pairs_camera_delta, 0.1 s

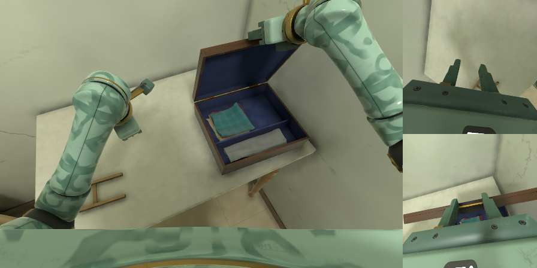R 161 -267 513, -28 -35 89, 94 -29 18, 50. L -202 -32 539, -16 14 98, 49 87 -4, 40. Base. Head 0 58. Camera 669, 0 -53 -85

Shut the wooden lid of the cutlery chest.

R: position x=+7 y=+19 z=-4 grip=-6 | L: position x=+0 y=+0 z=+0 | base forward=+0 left=+0 turn_left=+0.0
